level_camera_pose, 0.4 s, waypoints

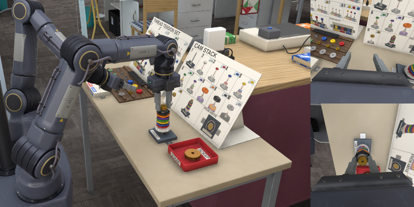R 36 596 1154, 0 100 0, 86 0 51, 33. L -104 592 1327, 67 50 54, 63 0 -78, 66. Base. Camera 723, 1 45 89, 100 -1 0
R509649539500600500586500551033 L474648582567550554563500422066 B500500500

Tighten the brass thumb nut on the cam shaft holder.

R509649538500600500506500600033
